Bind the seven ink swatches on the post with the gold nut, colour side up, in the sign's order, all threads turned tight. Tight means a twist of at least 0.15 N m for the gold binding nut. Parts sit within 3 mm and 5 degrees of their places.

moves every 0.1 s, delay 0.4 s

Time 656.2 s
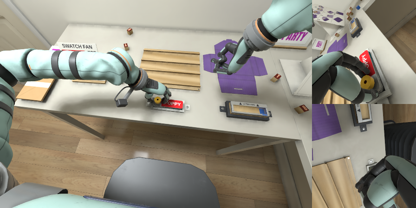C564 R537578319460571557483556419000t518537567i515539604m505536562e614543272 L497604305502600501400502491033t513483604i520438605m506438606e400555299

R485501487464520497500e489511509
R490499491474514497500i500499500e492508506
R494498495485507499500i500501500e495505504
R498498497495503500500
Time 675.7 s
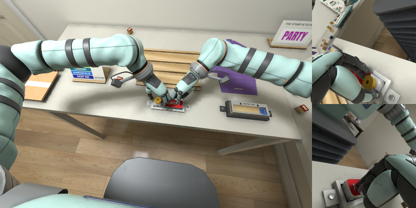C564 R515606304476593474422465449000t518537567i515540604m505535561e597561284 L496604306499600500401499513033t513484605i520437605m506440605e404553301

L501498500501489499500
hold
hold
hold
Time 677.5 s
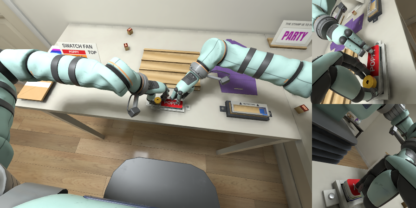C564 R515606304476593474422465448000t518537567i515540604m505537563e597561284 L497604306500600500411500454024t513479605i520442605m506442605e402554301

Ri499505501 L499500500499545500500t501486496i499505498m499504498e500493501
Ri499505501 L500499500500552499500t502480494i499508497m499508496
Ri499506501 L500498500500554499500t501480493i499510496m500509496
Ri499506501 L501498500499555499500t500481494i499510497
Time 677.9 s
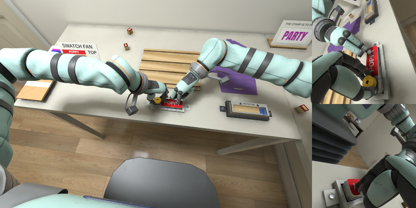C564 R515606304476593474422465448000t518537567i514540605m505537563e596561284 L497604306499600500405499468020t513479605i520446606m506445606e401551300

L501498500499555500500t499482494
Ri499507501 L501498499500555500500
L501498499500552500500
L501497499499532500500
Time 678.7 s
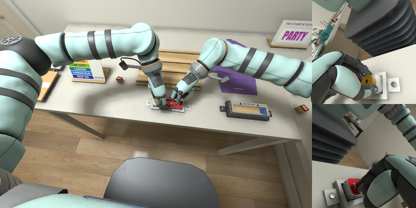C564 R515606304476593474422465448000t518537567i514541605m505537563e596561284 L497604306500600500465500594017t516476604i521446605m506446605e423554309

Lt498493498i499504499m500503499
Lt501500500i500499500m500499500
L500497499500499500500t500501500
Ri499506501 L500497499500495500500t500501500i500498500m500498500
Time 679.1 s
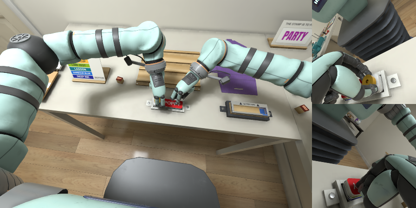C564 R515606304476594474422466448000t518537567i514542605m505537563e597561284 L497604306500600500469500595017t516476605i521446605m506446605e423554309

L500498499500480500500t500501500i500498500m500498500
L499499499500463500500t499504500i500495500m500495500
L499499499500455500500t498506499i500494500m500494500
Ri499504500 L499499499500453500500t497504499
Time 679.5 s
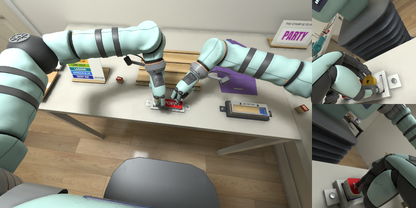C564 R515606304476593474422465448000t518537567i514543606m505537563e596561284 L497604306500600500466500594021t517479605i520444606m506445605e422554309

L499499499500452500500t497502500
L499499499500453499500
L500498500500469498500
R498503498m500501501 L501498500500488499500
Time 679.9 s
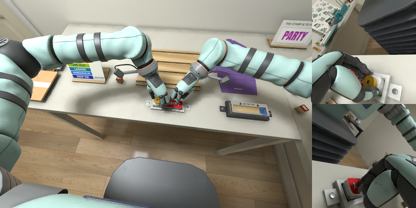C564 R515606304476593474422465449000t518537567i514543605m505537563e597561284 L497604306499600500412499547033t515484604i520438606m506438605e409553304

Ri499504500m500501502 Lm499497501
Ri499504500m500501502
Rm500502502 Lt499497500i500503500m499500501
L501500500t499494500i500506500m500505500
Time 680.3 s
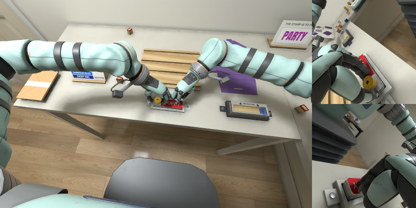C564 R515606305476593474422465449000t518537567i514543605m505536561e597562284 L497604306501600500401501512032t513484605i520438606m506440605e402550301

R499504499i499503500 L501501500500501501500t500494500i500506500m500506500
R499505499 Lt500494500i500506500m500506500
L500499500500501501500t500499500i500506500m500506500
Rm500499499 L500499500500504500500i500506500m500501500
L500499500500509500500
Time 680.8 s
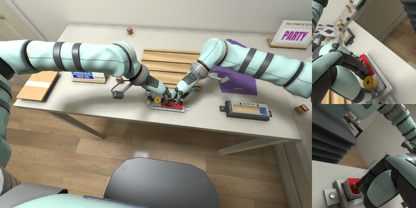C564 R515606304476593474422465449000t518537567i514543605m505537563e597562284 L497604306501600500401501512025t512480605i520442606m505442606e402550301

L499500500500525501500t501487497i499505498m500506497
L499500500500543501500t502475492i498510496m500512495
L500500500500553500500t502470488i497515494m500515493
L501499499500555499500t501470487i497517493m499515493
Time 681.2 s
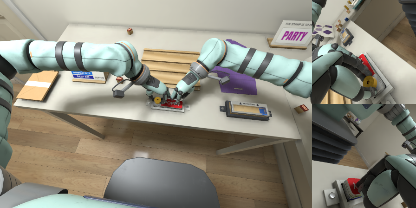C564 R515606305476593474422465449000t518537567i514543605m505537563e596562284 L497604306500600500401500516020t513480605i521447606m505446606e403551302

L500499499500546499500t500468485i496518492m499516492
L499499499500534500500m499514493
L499498499500520501500i497519492
Li498520492m500512494
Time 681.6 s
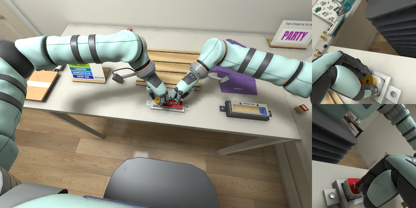C564 R515606305476593474422465449000t518537567i514543605m505536562e596562284 L497604306500600500432500573017t516477605i521446606m506447605e416554307

hold
hold
Ri499502500 Lt499481493i499513496m500508496
Lt500497499i501502499m500502499
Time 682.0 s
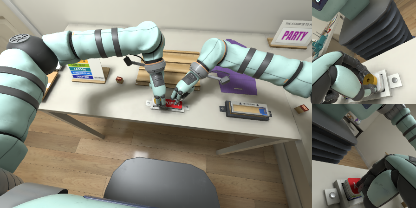C564 R515606304476593474422465448000t518537567i514544606m505536562e596561284 L497604306500600499469501595015t515475604i520445606m504450605e424554309

L498498499501498500500t500501500i501499500m500499500
L498498499501492500500t500501500i501498500m500498500
L498498499500474500500t500501500i500498500m500498500
Ri500502500 L499499500500455500500t500501500i500498500m500498500
L499499500500446500500t500505500i500494500m500492500e461495486
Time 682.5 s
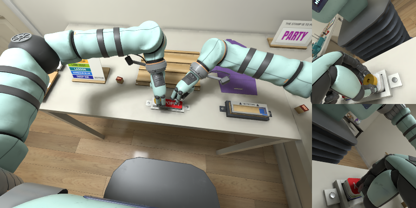C564 R515606304476593474422465448000t518537567i514543605m505536562e596562284 L497604306500600500469500595018t515478605i519444606m504449605e423554309

L499499500500448499500t499506500m500490500
Ri499502500 L500498499500467499500t498505500i500497500m501491500
Lt498502500m501496500
L501498501500497499500t499500500m500497500
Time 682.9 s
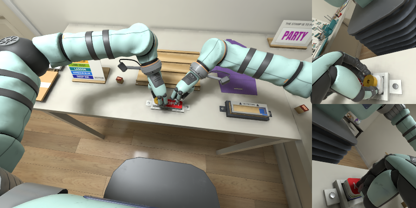C564 R515606305476593474422465449000t518537567i514543605m505536562e596562284 L497604306499600500422499563025t515480605i520441606m504444605e411553305

hold
Rm500501502 Lt500499500
Rm500502502 L501499500t500496500i500504500m499502500
Lt500494500i500506500m499504500
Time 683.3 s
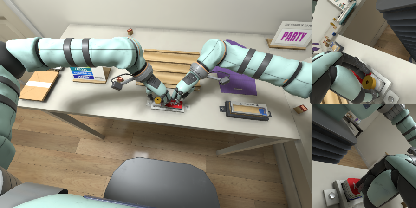C564 R515606305476593473422465449000t518537567i514543605m505536561e596562284 L497605306500600500408500538034t513485605i520438606m506438605e406552303

Rm500502502 Li500506500m499505500
L501499501t500495500i500507500m499505501
Rm500502502 L501499501500501501500t500495500i500507500m499505501
L501499500500504500500t499500500i500503500m500505500
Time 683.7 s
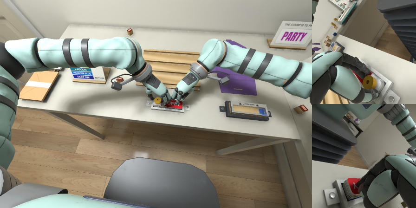C564 R515607305476593474422465449000t518537567i514543605m505536562e596562284 L497604306501600500408500538026t513480605i520442606m506441605e406552303

L500499500500509500500i500501499
L500500500500520501500t500486496i499509497m500505497
L500500500500532501500t502473491i498516495m499510495
Rm500499499 L500499500500537500500t502474490i498516495m499510495
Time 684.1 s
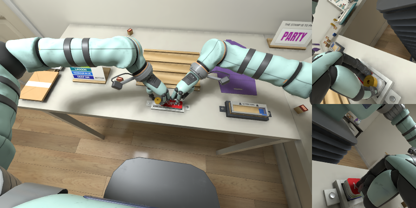C564 R515606305476593474422465449000t518537567i514543605m505537563e596562284 L497604306501600500410500543020t513479605i520445606m505447606e406552303

L500499499500537500500t501473489i497516494m500511495
L500499499500534500500t499471487i496518493m500512494
L500499500500528500500t498469485i496519492m500514493
L500499500500516500500t496468485i497520492
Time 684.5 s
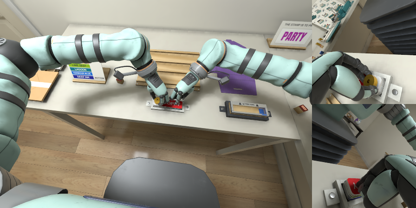C564 R515606305476593474422465449000t518537567i514543605m505538563e596562284 L497605307500600500440500580016t517476604i521446606m504448605e414554307

hold
hold
hold
Lt494468485
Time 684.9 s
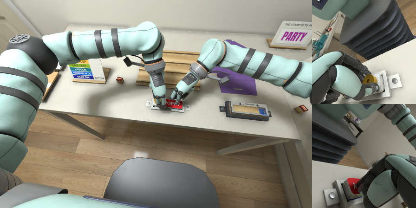C564 R515606305476593474422465449000t518537567i514543605m505537563e596562284 L497605306501600499469501595015t519476604i521447606m505448605e423554309

L499499500
hold
L499499500
hold
Lt494468484i495519492
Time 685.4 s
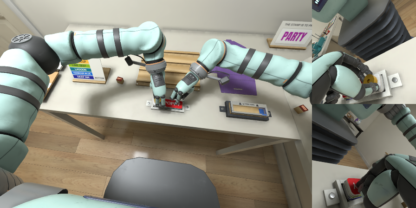C564 R515606305476593474422465449000t518537567i514543605m505537563e596562284 L497605306501600500469501595015t519476604i522447606m505448605e424554309

hold
Lt497476490i496514495m499511495
Lt499491498i499505499m500504499
Lt501501500i501500500m501500500
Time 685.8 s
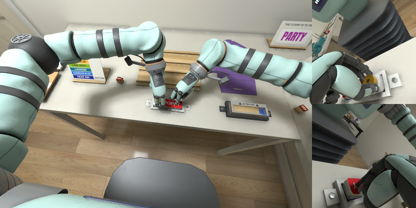C564 R515606305476593474422465449000t518537567i514543605m505537563e596562285 L497605307501600500469500595015t518476604i522447606m505448605e423554309

Lt501501500i501499500m501499500
Lt500501500i500498500m500498500
L499499500t500502500m500498500
Lt499505499i500494499m500495499
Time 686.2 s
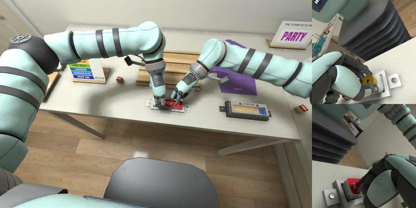C564 R515606305476593474422465449000t518537567i514543605m505537563e596562285 L497605307501600500469500595017t517476605i522446606m505447605e424554309

Lt497510500i499490499m500488499
Lt496513500i499486499m500484500
Lm500489500
Lt497506500i499494500
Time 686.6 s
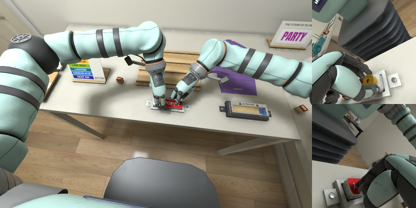C564 R515606305476593474422465449000t518537567i514543605m505537563e596562284 L497605307501600500469500595023t518479604i522443606m506443605e423554309

Li499498500
hold
hold
hold
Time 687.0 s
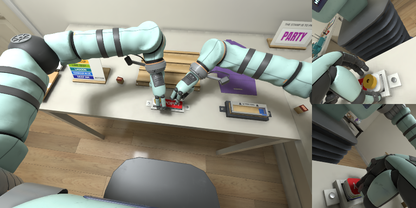C564 R515606305476593474422465449000t518537567i514543605m505537563e596562284 L497605307501600500469500595049t514491605i521430605m506429605e423554309

hold
L500496500
R499503499 L500486500
R499500499 L498474500500499500500
R499492499 L490469501498496496500
R501483499500500500500 L482469502495492492500
R506475498499500501500i500501500 L477475501494489490500
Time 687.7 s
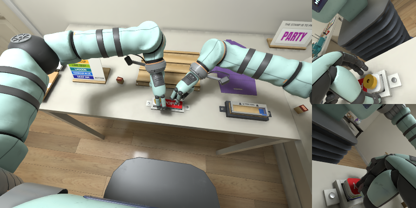C564 R515606305476593474422465449000t518537567i514543605m505537563e596562284 L497602307501600500469500595051t513493604i520429605m506429605e423552309

R513472496498500503500i500499500 L475481501495488489500
R522473495497500505500 L476485502495488488500e462501481
R530477495496500506500 L477487503495488488500
R531480496496500507500 L477487502496488489500
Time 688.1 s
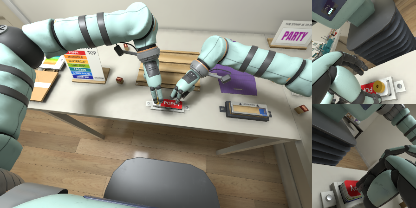C564 R515602304476593473422465449000t518537567i514541605m505537563e598558283 L492590307509600496461507592051t513493604i520429605m506429605e411548305

R529483496496500506500 L477487502496488489500
R522486496496500504500 L481489501497489490500e475513478
R515490497497500503500 L485491501498491492500e483519482
R508495499 L491495500e491513490
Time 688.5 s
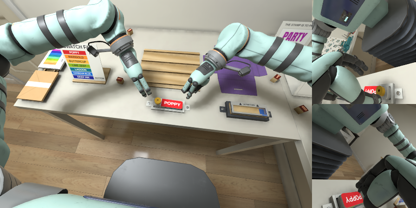C564 R528590303467589469425455451000t518537567i514540605m505537563e607555278 L481583309530595493446523581051t513493604i520429605m506429605e395548296

R502498499 L497498500499499499500
hold
L501499499500500500500
hold
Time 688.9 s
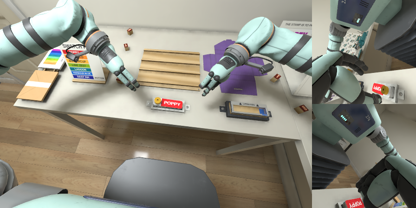C564 R535585302463586466427450453000t518537567i514540605m505537563e612553274 L475579309542591495439532573051t513493604i520429605m506429605e386553288

hold
hold
hold
hold
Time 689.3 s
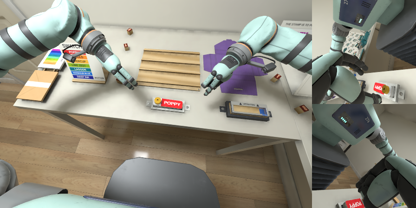C564 R535585302463586465427450453000t518537567i514540605m505537563e611553274 L474579309542591495439533572051t513493604i520429605m506429605e386553287

hold
hold
hold
hold
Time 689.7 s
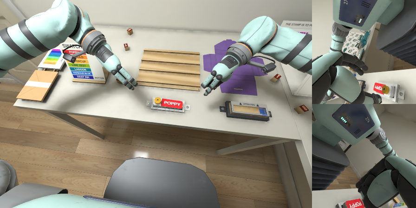C564 R535585302463586465427450453000t518537567i514540605m505537563e611553274 L474579309542591495439532572051t513493604i520429605m506429605e386553287

hold
hold
hold
hold
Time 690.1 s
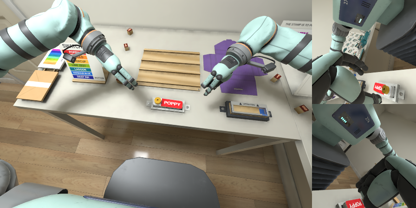C564 R535585302463586465427450453000t518537567i514540605m505537563e611553274 L474579309542591495439532572051t513493604i520429605m506429605e386553287

done
